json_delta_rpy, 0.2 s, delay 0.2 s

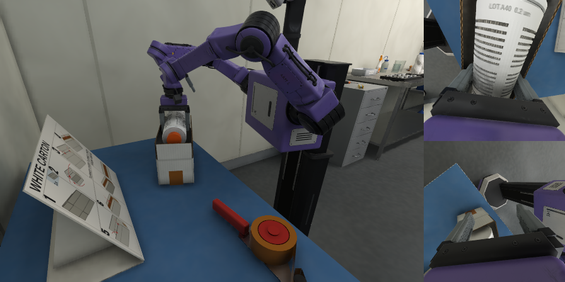R 411 -245 246, -47 6 -88, -87 11 47, 94. L 472 -36 167, 1 0 -100, 99 -13 1, 82. Base. Camera 530 757 473, -23 -88 -42, -97 24 1

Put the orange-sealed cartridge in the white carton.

{"left": {"position": {"x": -0.3, "y": 0.2, "z": -25.1}, "grip": 0.76}}
